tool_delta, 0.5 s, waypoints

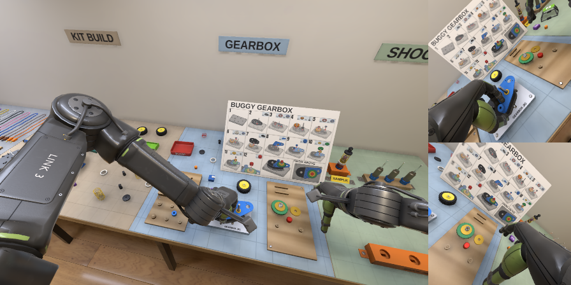R 316 516 293, 0 100 -1, 21 1 98, 96, tips 15 -13 123, 24 105 124, 6 106 125, -10 40 66, -21 39 59. L 40 562 302, 1 100 -1, -46 0 -89, 24, tips 15 -27 124, 24 -66 125, 6 -66 125, -10 -40 66, -21 -39 60. Base. Camera 627, 0 65 76, 100 0 0

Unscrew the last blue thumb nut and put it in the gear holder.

R500500500t500501500i500500500m500500500l500500500 L500500501500500485487t500493500i500507500m500507500r500500500l500500500 B500500500
